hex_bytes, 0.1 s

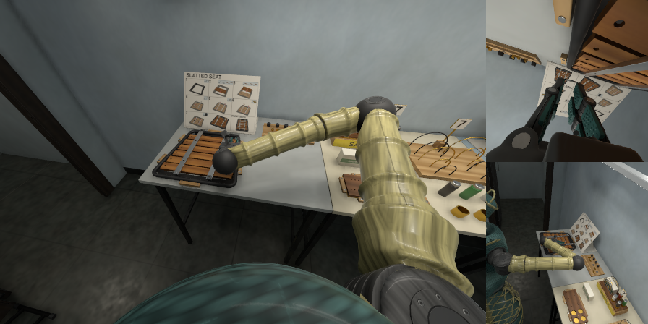R -39 506 625, 9 40 91, -100 0 9, 20. Base. Head -18 45. Camera 600, 0 71 71, 100 0 0

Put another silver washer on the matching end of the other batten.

84194076F7937FE7D0D74800800800800800
